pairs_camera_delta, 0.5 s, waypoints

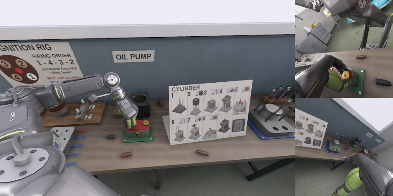R 576 150 136, 0 74 67, 47 -59 66, 96, tips 15 -12 123, 21 106 124, 4 106 125, -13 107 122, -28 104 102. L -96 126 567, 0 74 67, -70 -48 53, 18, tips 21 -28 124, 24 -63 126, 5 -59 125, -10 -42 56, -22 -42 51. Base. Head 28 42. Camera 574, 0 -74 -67

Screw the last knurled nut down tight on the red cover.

R: position x=+0 y=+0 z=+0 | L: position x=+0 y=-1 z=-1 rotation rx=+0.0 ry=+0.4 rz=+0.4 grip=+6 thumb thumb_x=+0 thumb_y=+4 thumb_z=+0 index index_x=+0 index_y=-4 index_z=+0 middle middle_x=+0 middle_y=-4 middle_z=+0 ring ring_x=+0 ring_y=-1 ring_z=-1 little little_x=+1 little_y=+0 little_z=+0 | base forward=+0 left=+0 turn_left=+0.0 | head pan=-0.3 tilt=+0.0
